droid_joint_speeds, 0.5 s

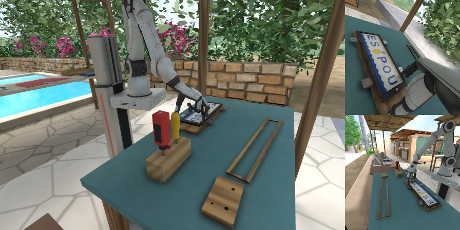R joints 42 10 133 55 41 -127, 459 -192 65, 0 0 -100, 95 32 0, 126, tips 24 -10 177, 29 141 179, 7 134 179, -14 57 94, -30 56 85. Torso joints 521. Base. Camera 638 -987 419, -30 87 -39, 95 32 -4

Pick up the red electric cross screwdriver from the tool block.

[0.02, -0.01, -0.02, -0.04, 0.01, 0.03, 0.00, -0.002, 0.005, 0.003, 0.005, 0.002, 0.001, 0.000, 0.002, 0.001, 0.000, 0.000, 0.000, 0.000, 0.000, 0.000, 0.000, 0.000, 0.000, 0.000]
